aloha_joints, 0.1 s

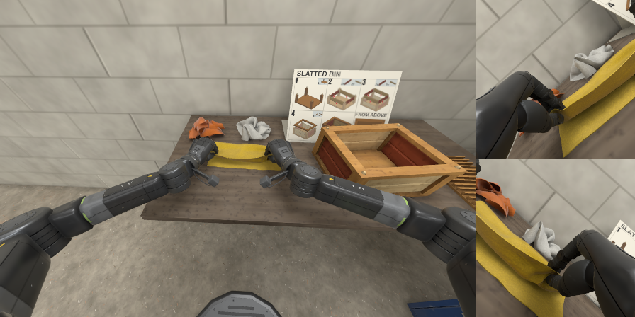R joints 72 42 -80 108 -6 -50 78, 626 -90 38, 63 15 -77, 72 26 64, 0, tips 13 36 124, 24 46 124, 8 49 126, -10 43 56, -22 42 51. L joints 64 46 -70 110 -3 -46 69, 624 127 37, 62 -13 -77, -73 26 -63, 0, tips 12 -40 125, 23 -51 126, 6 -51 125, -10 -43 56, -22 -42 51. Torso joints 183. Base. Head 3 35. Camera 163 4 468, 71 4 -70, 5 -100 -1
[1.118, 0.797, -1.216, 1.914, -0.059, -0.802, 1.211, 0.00, 0.012, -0.040, 0.125, 0.023, -0.051, 0.126, 0.006, -0.051, 0.125, -0.010, -0.043, 0.056, -0.022, -0.042, 0.051, 1.258, 0.727, -1.396, 1.888, -0.107, -0.868, 1.358, 0.00, 0.013, 0.036, 0.124, 0.024, 0.046, 0.124, 0.008, 0.049, 0.126, -0.010, 0.043, 0.056, -0.022, 0.042, 0.051, 0.183, 0.000, 0.000, 0.000, 0.050, 0.618]

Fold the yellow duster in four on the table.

[1.087, 0.804, -1.208, 1.931, -0.102, -0.803, 1.228, 0.00, 0.017, -0.064, 0.116, 0.020, -0.039, 0.121, 0.006, -0.042, 0.121, -0.010, -0.043, 0.056, -0.021, -0.041, 0.051, 1.232, 0.731, -1.393, 1.903, -0.146, -0.876, 1.370, 0.00, 0.017, 0.059, 0.116, 0.020, 0.037, 0.121, 0.005, 0.038, 0.120, -0.011, 0.042, 0.057, -0.021, 0.041, 0.051, 0.183, 0.000, 0.000, 0.000, 0.052, 0.617]
